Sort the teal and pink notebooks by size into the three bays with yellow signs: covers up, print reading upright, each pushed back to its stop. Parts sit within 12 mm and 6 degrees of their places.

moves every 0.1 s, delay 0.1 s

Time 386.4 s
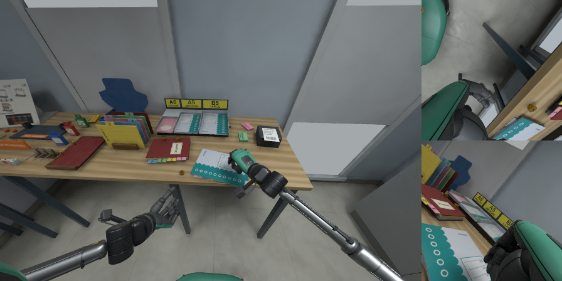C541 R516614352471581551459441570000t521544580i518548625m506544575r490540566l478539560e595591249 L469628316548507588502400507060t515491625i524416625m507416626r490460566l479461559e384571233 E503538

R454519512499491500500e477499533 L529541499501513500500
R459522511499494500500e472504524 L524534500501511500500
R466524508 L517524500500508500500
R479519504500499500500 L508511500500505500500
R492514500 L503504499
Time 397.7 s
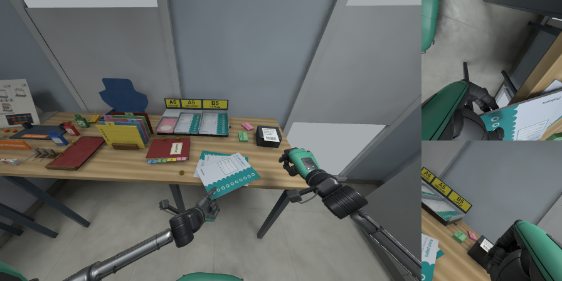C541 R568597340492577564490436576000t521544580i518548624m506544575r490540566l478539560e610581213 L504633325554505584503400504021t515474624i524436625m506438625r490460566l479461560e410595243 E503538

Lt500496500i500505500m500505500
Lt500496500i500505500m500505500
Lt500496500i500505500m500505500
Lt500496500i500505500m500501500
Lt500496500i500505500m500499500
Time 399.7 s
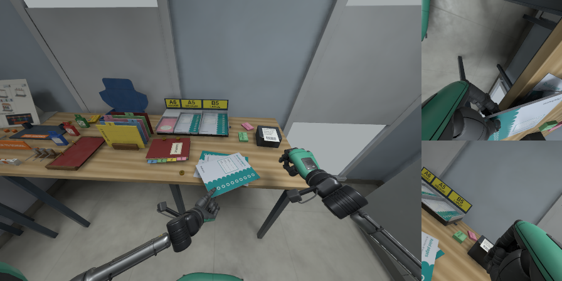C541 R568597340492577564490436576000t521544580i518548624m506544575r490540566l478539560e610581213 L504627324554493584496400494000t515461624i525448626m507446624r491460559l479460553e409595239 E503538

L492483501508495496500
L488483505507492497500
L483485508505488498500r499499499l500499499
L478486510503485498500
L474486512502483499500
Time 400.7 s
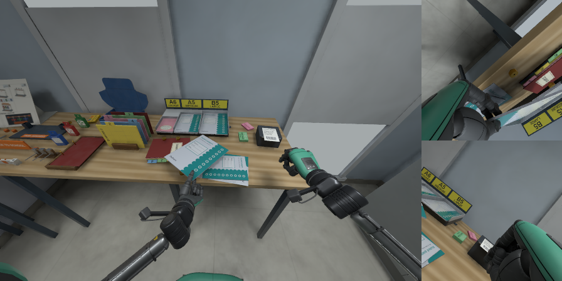C541 R568597340492577564490436576000t521544580i518548624m506544575r490540566l478539560e610581213 L482612334511480597499402480000t515461624i525448625m507446624r490458556l478458551e415599228 E503538

L472486514502481499500
L471487514502481500500
L471487515501481500500
L472486515501481500500
L472486515501481500500
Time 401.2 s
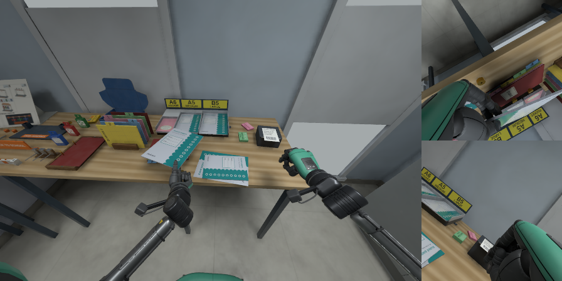C541 R568597340492577564490436576000t521544580i518548624m506544575r490540566l478539560e610581213 L465605341478479595505402480000t515461624i525448625m507446624r490458556l478458551e424602230 E503538

L473487514502482500500
L477489512501485500500
L484492509501489500500
L491495505501494500500
Lt504478491i496511495m499506498r500499499
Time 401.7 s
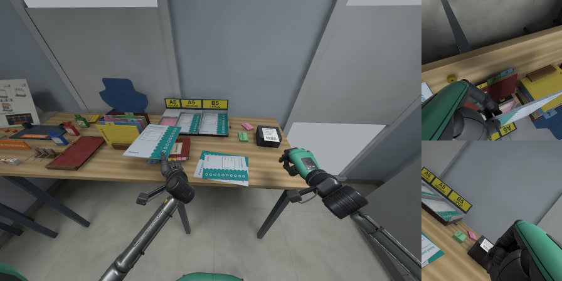C541 R568597340492577564490436576000t521544580i518548624m506544575r490540566l478539560e610581213 L453600347454478586510402481000t515461624i525448625m507446624r490458556l478458551e433604237 E503538

hold
hold
hold
hold
B503496500
B509488500
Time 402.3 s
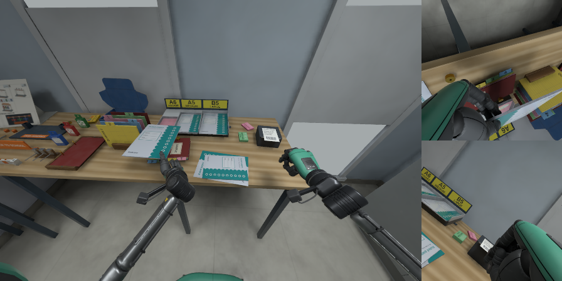C541 R568597340492577564490436576000t521544580i518548624m506544575r490540566l478539560e610581213 L453600347454478586510402481000t515461624i524447625m506446625r490457556l478458551e433604238 E503538

B516477500
R504502503500500501500 B522468500
B528460501
B533454501
B537448501
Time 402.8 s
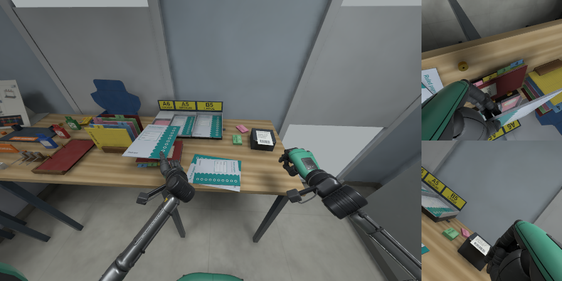C541 R568596340492577564490436576000t521544580i518548624m506544575r490540566l478539560e610581213 L453600347454478586510402480000t515461624i524447625m506446625r490457556l478458551e433604238 E503538

B539445500
B540444500
B539445501
B538447501
B535451501
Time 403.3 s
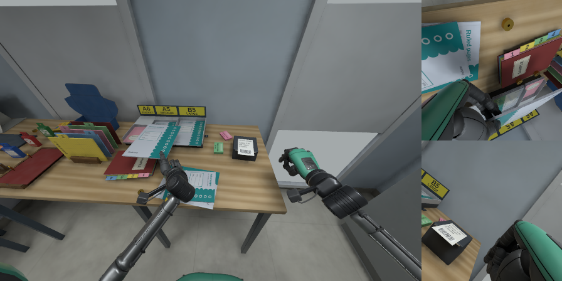C541 R568597340492577564490436576000t521544580i518548624m506544575r490540566l478539560e612581215 L453600347454478586510402481000t515461624i524447625m506446625r490457556l478458551e435604239 E503538

B531456500
B526463500
B520472500
B513482500
B506491500
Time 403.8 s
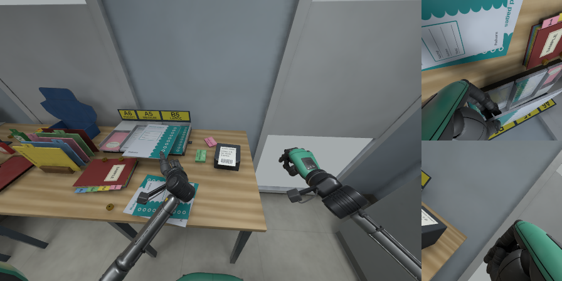C541 R568597340492577564491436576000t521544580i518548624m506544575r490540566l478539560e609581212 L452600347454478586510402481000t515461624i524447625m506446625r490457556l478458551e432604237 E503538

L496499497501500500500
R497498497
hold
hold
hold
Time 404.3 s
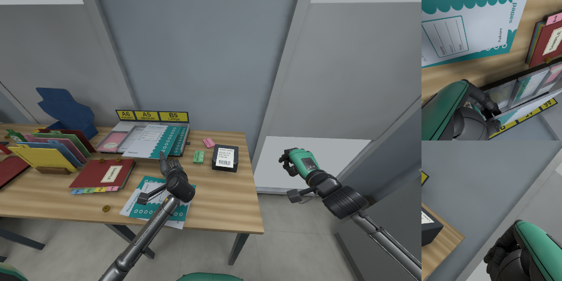C541 R568597340492576564490436576000t521544580i518548624m506544575r490540566l478539560e610581213 L453600347454478586510402480000t515461624i524447625m506446625r490457556l478458551e433604238 E503538

L502499508499500498500
L502499517498501496500
L504499531497502492500t505477490m500505498e501495532
L507500541495503490500e502492542
L507501543494503489500e501489544
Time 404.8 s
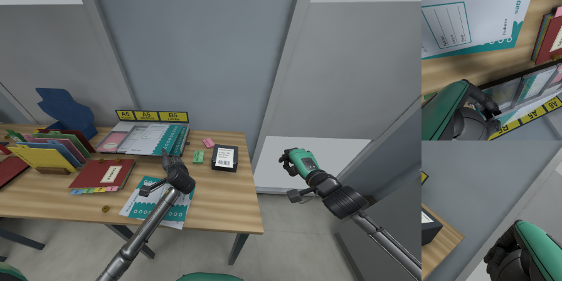C541 R568597340492576564490436576000t521544580i518548624m506544575r490540566l478539560e610581213 L454600354454483587504402483000t515461624i524447625m506446625r490457556l478458551e434604244 E503538

L507505538494502490500e503489536
L504510526494501493500e503491525
L502514515495500495500e501493516
L501510506497497497500e499495511
L501503502500495499500e500496510
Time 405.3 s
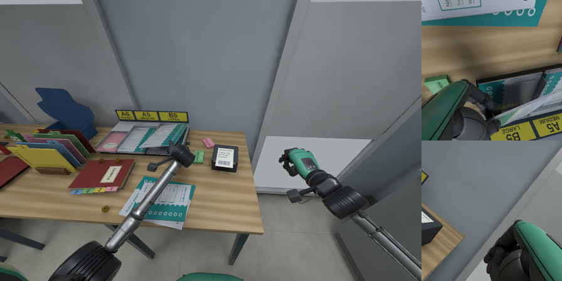C541 R568597340492577564490436576000t521544580i518548624m506544575r490540566l478539560e610581213 L456605370454500589489401494000t515461624i524447625m507445625r490457556l478458551e435599260 E503538

L502500500501494500500
L501500500500494500500e502496509
L502499500500494500500
L500500501500494501500e501494510
L500507500496498503500
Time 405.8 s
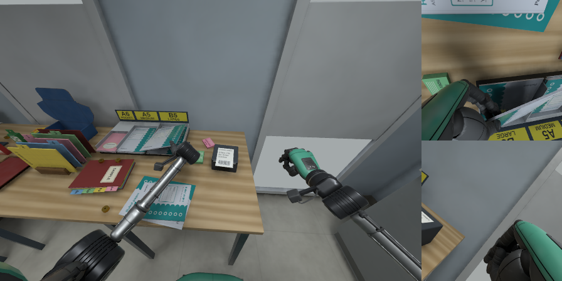C541 R568597340492577564490436576000t521544580i518548624m506544575r490540566l478539560e610581213 L456606371445501584488401493000t515461624i524447625m507445625r490457556l478458551e436597265 E503538

L499513500492502506500
L499518499490504507500
L499517500491504507500
L499515500493506503500
L499513499496509498500
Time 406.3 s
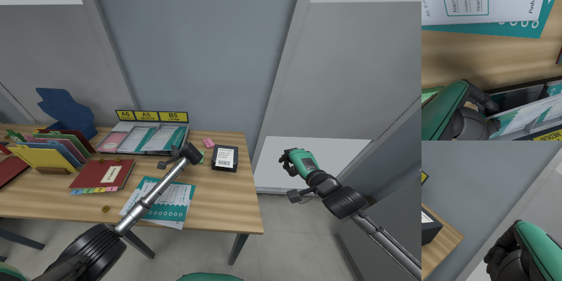C541 R568597340492577564490436576000t521544580i518548624m506544575r490540566l478539560e610581213 L456613371446506584498400506000t515460624i524447625m507445625r490457556l478458551e437595268 E503538

L498513498497510495500
L497512499498510495500
L498511499498510495500
L499510500498509496500
L499509500498507497500
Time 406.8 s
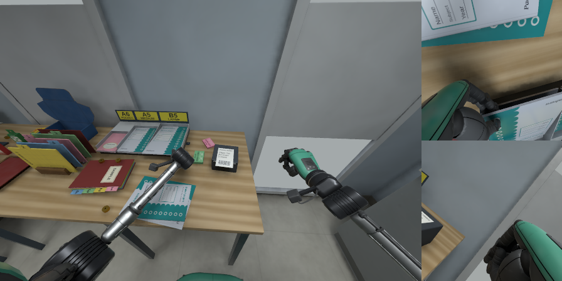C541 R568597340492577564490436576000t521544580i518548624m506544575r490540566l478539560e610581213 L456620371463515592492401513000t515459624i524447626m507444625r490457556l478458551e429596263 E503538

L499506500499506498500i496513495m499507497
hold
hold
hold
L501500500497500499500t502490496i499507497m499504498
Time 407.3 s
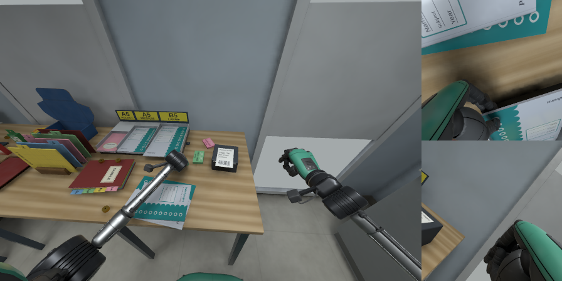C541 R568597340492577564490436576000t521544580i518548624m506544575r490540566l478539560e610581213 L456623371470517594491402515000t515459623i523446626m507444626r490457556l478458551e427596262 E503538

L501499500494500499500t501500500i501500500m500501500
L500497500490501499500t500501500i500499500m500499500
L500497500486501498500t500501500i499499500m500498500
L502497499485502498500t500502500i499498500m500498500
L505496497485503498500t500503500i500498500m500497500
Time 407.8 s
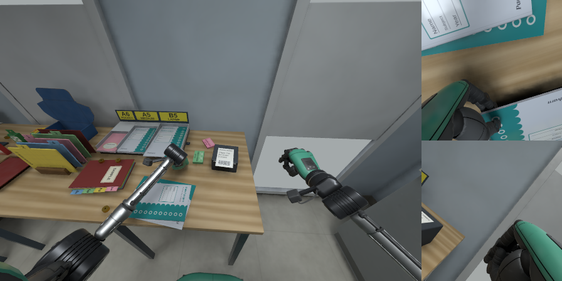C541 R568597340492577564490436576000t521544580i518548624m506544575r490540566l478539560e610581213 L456623371471530591489405528003t515461624i523444626m506442626r490457556l478458551e428595266 E503538

L510497492487505498500t500506500i500493499m500496499r500501504l500501501
L515498488488506497500l500502505
L517498485489507498500i501495498r500502507l500501504
L517497485490508498500i501499499l500501502
L514498488492507498500t500501501i501502500m500501500r500500503l500500502
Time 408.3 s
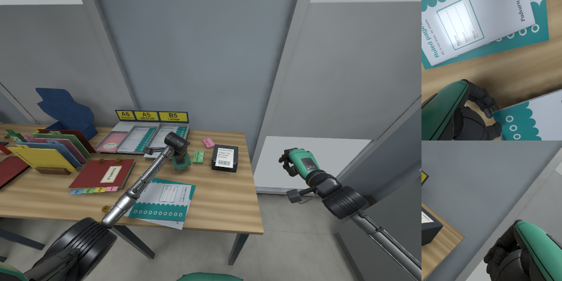C541 R568597340492577564490436576000t521544580i518548624m506544575r490540566l478539560e610581213 L462622366480551584489414550015t515467624i523435625m506438625r490459560l478460555e431592270 E503538

L510499492494504498500r500500502
L506500496497502499500i500502500r500500502l501500502
Ll501500502
Lr500500502
hold
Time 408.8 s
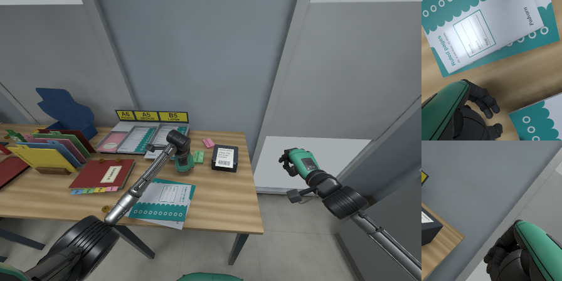C541 R568597340492577564490436576000t521544580i518548624m506544575r490540566l478539560e610581213 L467622362488559580491419558015t515468625i524438625m506439625r490459565l479460558e432592271 E503538

L499499500l500501501
L496498500498500500500e502500501
L491497501496500500500e501499503
L484495502492500499500
L477492503490500498500
L474492503489500498500
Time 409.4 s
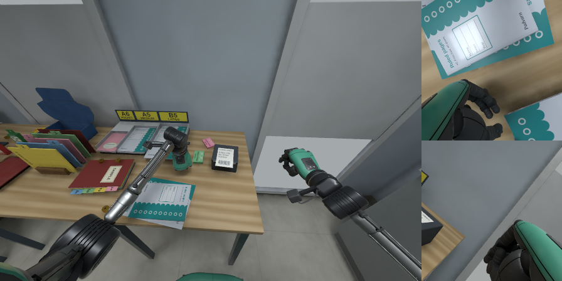C541 R568597340492577564490436576000t521544580i518548624m506544575r490540566l478539560e610581213 L464621362488563576491423563015t515468625i524438625m506439625r490459566l478461559e432591273 E503538

L475495503489500498500
L480501503493500499500
L485506505497500500500
L493506510
L499502516
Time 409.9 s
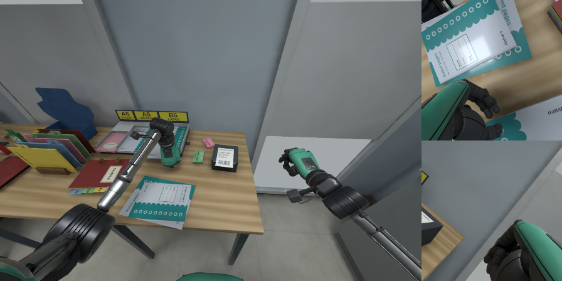C541 R568597340492577564490436576000t521544580i518548624m506544575r490540566l478539560e610581213 L453621364490574566489433573015t515468625i524438625m506439625r490459566l478461559e429587277 E503538

L502500519
L502499520
L501499520
L501500518
L501500511500500500500
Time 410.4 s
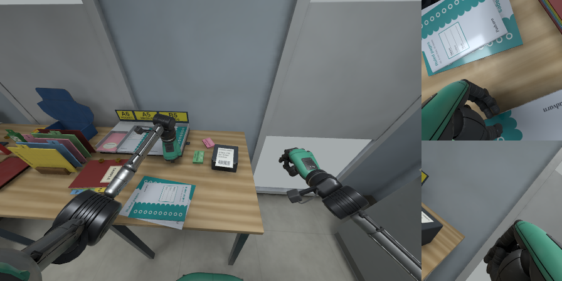C541 R568597340492577564490436576000t521544580i518548624m506544575r490540566l478539560e610581213 L453621374490574566489433573015t515468625i524438625m507438626r490459566l478461559e433581285 E503538

L500496504
L500483494
L498468483502499500500m499505498
L497466475506500501500e474507485
L496473472510500501500m500501500e464506480
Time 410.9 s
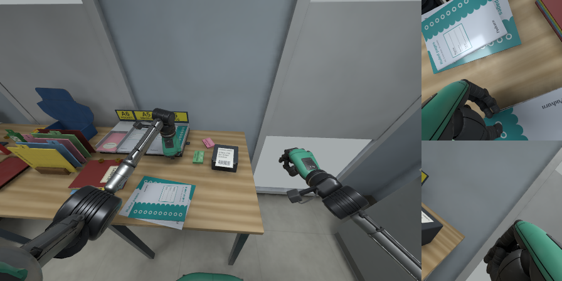C541 R568597339492577564490436576000t521544580i518548624m506544575r490540566l478539560e610581212 L453615372490574567489433573015t515468625i524438625m506438625r490459566l478461559e431581284 E503538

L495483473514501502500m500499501e465508474
L495489475517501502500
L495491476518501503500
L495491477518500503500
L495491478518501503500
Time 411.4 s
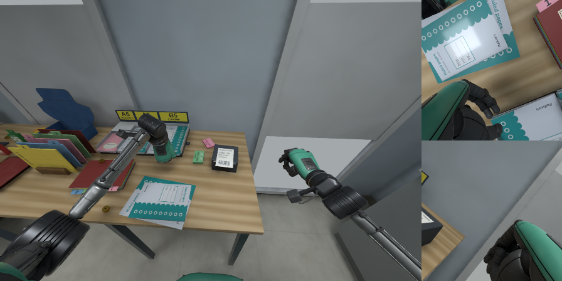C541 R568597340492577564490436576000t521544580i518548624m506544575r490540566l478539560e610581213 L450605360488554583492416554015t515468625i524438625m506438626r490459566l478461559e415586270 E503538

L495492478519501502500
L495492477519501502500
L495492479518501502500
L496493483514501502500
L497495488510500502500
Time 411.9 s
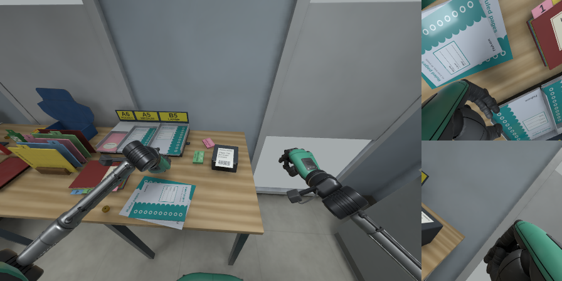C541 R568597340492577564490436576000t521544580i518548624m506544575r490540566l478539560e610581213 L447599349488523596497403523015t515468625i524438625m506438626r490459566l478461559e402587252 E503538

L499497494506500501500
hold
hold
B499501500
B498503500
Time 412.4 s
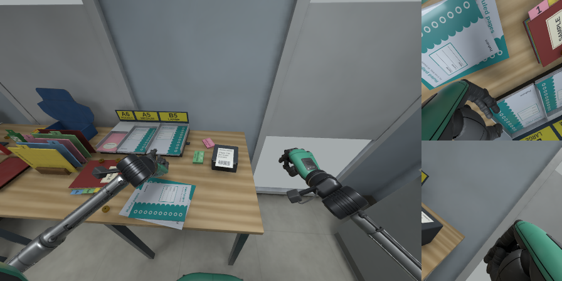C541 R568597340492577564490436576000t521544580i518548624m506544575r490540566l478539560e610581213 L447597346488514598498401514015t515468625i524438625m506438626r490459566l478461559e399586246 E503538

B494508500
B490514500
B485520500
B481525500
B478530500
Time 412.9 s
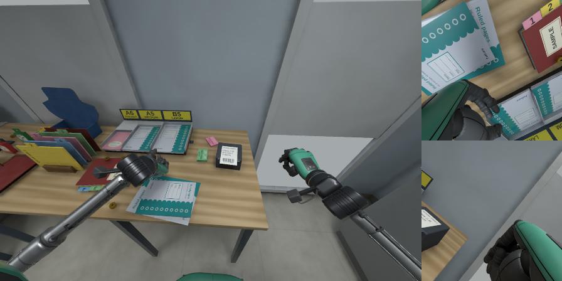C541 R568597339492577564490436576000t521544580i518548624m506544575r490540566l478539560e610581213 L446598346488514598499401514015t515468625i524438625m506438626r490459566l478461559e400586247 E503538

B475534499
B473537499
B471539500
B470541500
B469542500
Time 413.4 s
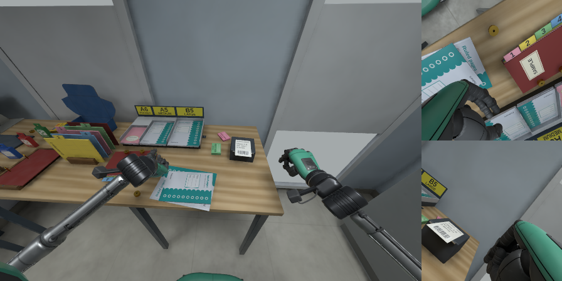C541 R568597340492577564490436576000t521544580i518548624m506544575r490540566l478539560e612581214 L447598346488514598498401514015t515468625i524438625m506438626r490459566l478461559e401586248 E503538

B469542499
B469541500
B470539499
B473536500
B476533500
